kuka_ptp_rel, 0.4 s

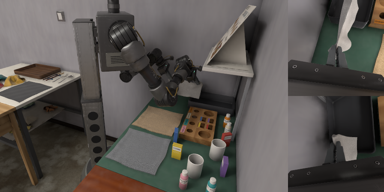R joints 31 4 -42 101 -17 -87 95, 595 -20 168, 64 10 -76, -41 -79 -45, 4. L joints 7 4 -29 132 -25 -104 19, 440 93 169, 57 -8 -81, -49 -83 -26, 4. Torso joints 796. Base. Camera -19 -1111 668, 19 87 -45, 98 -21 1

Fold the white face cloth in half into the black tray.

R: PTP_REL {A1 1.10, A2 1.89, A3 1.64, A4 -3.49, A5 -0.05, A6 9.86, A7 -0.12}
R: GRIP(0.0)
L: PTP_REL {A1 6.21, A2 -0.20, A3 -1.80, A4 -4.90, A5 -2.33, A6 -0.66, A7 3.93}
L: GRIP(0.0)
